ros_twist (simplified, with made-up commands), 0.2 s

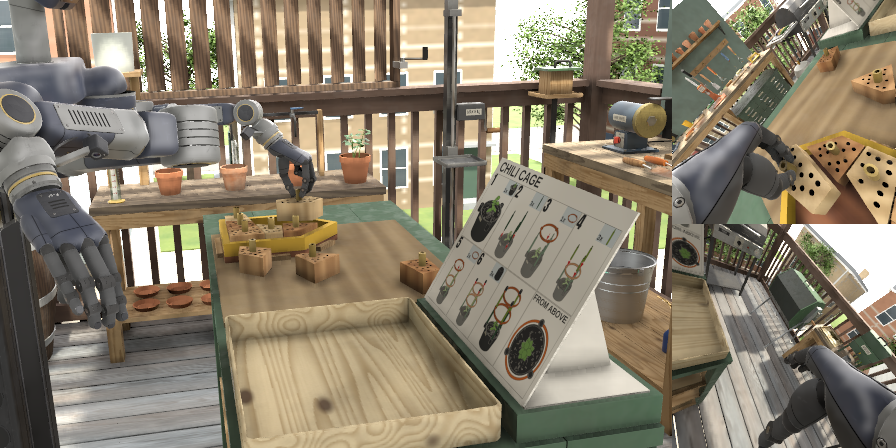R 323 -573 250, 3 -3 -100, 78 -63 5, 96, tips 15 -12 123, 21 106 124, 4 106 125, -13 107 122, -28 104 102. L 471 437 146, 7 -1 -100, -98 19 -7, 8, tips 16 -34 124, 23 -57 125, 6 -57 125, -10 -43 56, -22 -42 51. Base. Camera 657 -1353 559, -5 96 -27, 100 4 -3

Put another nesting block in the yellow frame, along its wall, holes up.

right_twist: {linear: {x: 0.000, y: 0.000, z: 0.000}, angular: {x: 0.00, y: 0.00, z: 0.00}}
right_gripper: {position: 0.096}
right_thumb: {thumb_x: 0.000, thumb_y: 0.000, thumb_z: 0.000}
right_index: {index_x: 0.000, index_y: 0.000, index_z: 0.000}
right_middle: {middle_x: 0.000, middle_y: 0.000, middle_z: 0.000}
right_ring: {ring_x: 0.000, ring_y: 0.000, ring_z: 0.000}
right_little: {little_x: 0.000, little_y: 0.000, little_z: 0.000}
left_twist: {linear: {x: 0.004, y: -0.001, z: -0.073}, angular: {x: 0.00, y: 0.00, z: 0.00}}
left_gripper: {position: 0.000}
left_thumb: {thumb_x: 0.000, thumb_y: 0.000, thumb_z: 0.000}
left_index: {index_x: 0.000, index_y: 0.000, index_z: 0.000}
left_middle: {middle_x: 0.000, middle_y: 0.000, middle_z: 0.000}
left_ring: {ring_x: 0.000, ring_y: 0.000, ring_z: 0.000}
left_little: {little_x: 0.000, little_y: 0.000, little_z: 0.000}
cmd_vel: {linear: {x: 0.000, y: 0.000}, angular: {z: 0.00}}
